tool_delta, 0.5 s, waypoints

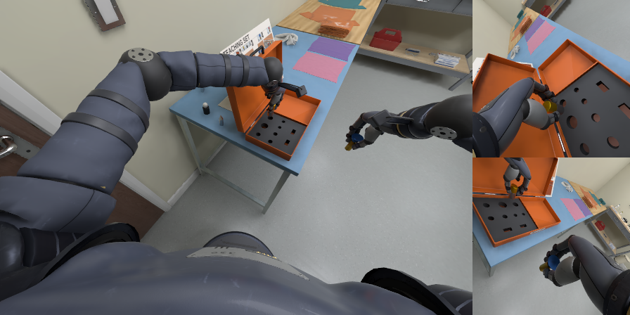R 360 379 300, 0 100 0, 7 0 100, 10, tips 15 31 124, 25 57 126, 6 55 125, -10 43 56, -22 42 51. L 149 440 525, -8 100 3, -55 -1 -83, 18, tips 15 -30 124, 24 -62 125, 6 -64 126, -10 -43 56, -22 -42 51. Base. Head 9 57. Camera 551, 0 84 54, 100 0 0

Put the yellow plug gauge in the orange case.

R500499500500500500490t503510498i497492497m501497499r500500500l500500500 L497467536501500500485t500492498i500503499m500506498r500500500l501500501 B500500500
